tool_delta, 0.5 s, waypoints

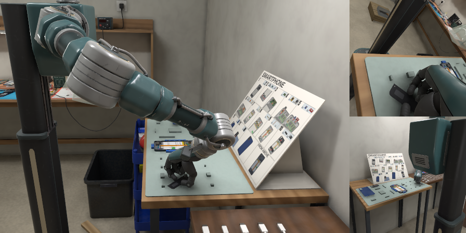R 25 455 705, 0 100 5, -75 -3 66, 8, tips 18 30 106, 18 63 108, 6 44 70, -10 40 62, -21 39 56. Base. Camera 1306, 1 33 94, 100 -2 0

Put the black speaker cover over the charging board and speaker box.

R498503492500500503498t499501500i500497499m500500499r500501499l500501500 B500500500
